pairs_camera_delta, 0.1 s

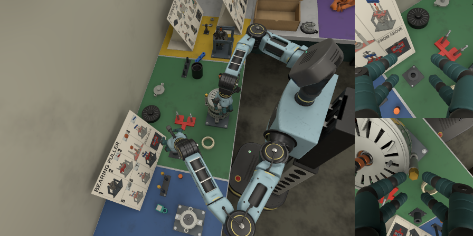R 228 -46 1154, 5 50 87, 49 75 -46, 21, tips 19 -18 130, 19 19 131, -19 19 131, -19 -18 131. L -28 94 1051, -30 -11 95, 80 -56 19, 47, tips 19 32 131, 19 -32 131, -19 -32 131, -19 32 131. Base. Camera 1198, -12 -46 -88

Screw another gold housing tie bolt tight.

R: position x=+8 y=+6 z=-4 rotation rx=-4.2 ry=-16.2 rz=-30.7 grip=-1 thumb thumb_x=+0 thumb_y=+0 thumb_z=+0 index index_x=+0 index_y=+0 index_z=+0 middle middle_x=+0 middle_y=-1 middle_z=+0 ring ring_x=+0 ring_y=+1 ring_z=-1 | L: position x=+0 y=+0 z=+0 thumb thumb_x=+0 thumb_y=+0 thumb_z=+0 index index_x=+0 index_y=+0 index_z=+0 middle middle_x=+0 middle_y=+0 middle_z=+0 ring ring_x=+0 ring_y=+0 ring_z=+0
